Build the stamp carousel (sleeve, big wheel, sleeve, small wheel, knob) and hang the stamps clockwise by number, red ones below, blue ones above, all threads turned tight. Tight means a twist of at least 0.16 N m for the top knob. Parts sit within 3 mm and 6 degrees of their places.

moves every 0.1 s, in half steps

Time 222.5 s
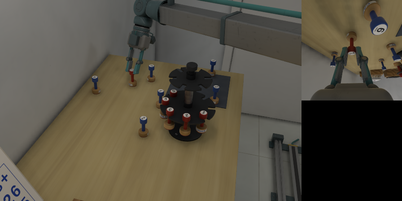C536 R485650508478590464585500448021e513596510

R532468483
R558468470
R588474455
R608478444
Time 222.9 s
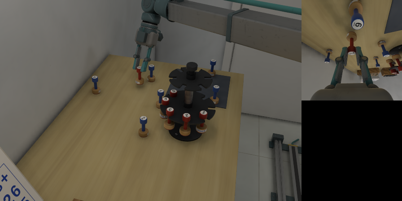C536 R494645503478591464585500448021e520591506

R619482436
R623484433
R625484433
R625484433
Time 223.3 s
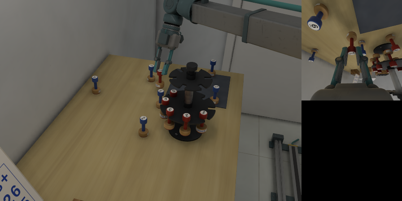C536 R513642493478590464585500448021e538589495

R625484433
R625484433
R625484433
R623484431
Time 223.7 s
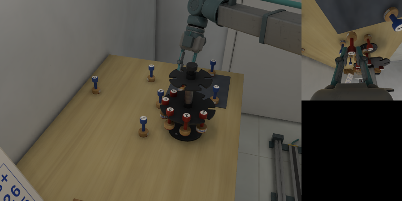C536 R532640483478590464585500448021e557586484

R617484424
R608484414500502498500
R583486399
R559486391
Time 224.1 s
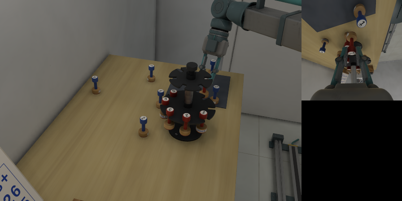C536 R548637470478591464585500447021e573584471

R533490402
R514492425
R505496455
hold
